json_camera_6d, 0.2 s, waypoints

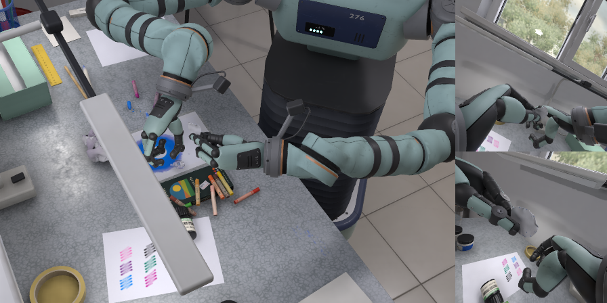R -106 19 1005, 12 87 48, -69 42 -59, 7, tips 14 25 91, 15 53 92, 6 37 62. L -48 -24 945, -72 -38 58, 69 -42 59, 0, tips 13 -37 105, 13 -46 106, 5 -38 53. Camera 963, 4 -64 -77
{"right": {"position": [-0.106, 0.019, 1.005], "rotation": [0.710, 0.263, -0.653, -0.694, 0.418, -0.586], "gripper": 0.007, "thumb": [0.014, 0.025, 0.091], "index": [0.015, 0.053, 0.092], "middle": [0.006, 0.037, 0.062]}, "left": {"position": [-0.048, -0.024, 0.945], "rotation": [-0.018, -0.825, -0.565, 0.694, -0.417, 0.587], "gripper": 0.000, "thumb": [0.013, -0.037, 0.105], "index": [0.013, -0.046, 0.106], "middle": [0.005, -0.038, 0.053]}}

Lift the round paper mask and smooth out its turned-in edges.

{"right": {"position": [-0.106, 0.019, 1.005], "rotation": [0.710, 0.263, -0.654, -0.694, 0.418, -0.586], "gripper": 0.008, "thumb": [0.015, 0.025, 0.091], "index": [0.014, 0.054, 0.092], "middle": [0.006, 0.037, 0.062]}, "left": {"position": [-0.048, -0.031, 0.942], "rotation": [-0.016, -0.825, -0.565, 0.695, -0.415, 0.587], "gripper": 0.000, "thumb": [0.017, -0.071, 0.085], "index": [0.022, -0.010, 0.084], "middle": [0.005, -0.038, 0.053]}}
